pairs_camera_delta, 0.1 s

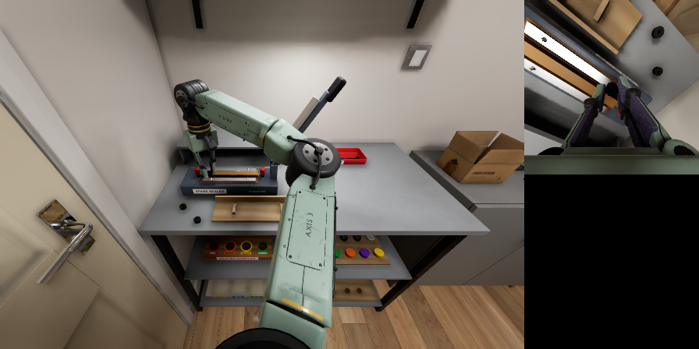R -185 -16 658, 0 79 62, -80 36 -47, 20. Base. Head 0 38. Camera 509, 0 -78 -62

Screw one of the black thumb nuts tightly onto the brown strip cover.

position x=+2 y=-1 z=+6 rotation rx=+0.3 ry=-2.2 rz=-2.1 grip=-6 | base forward=+0 left=+0 turn_left=+0.0
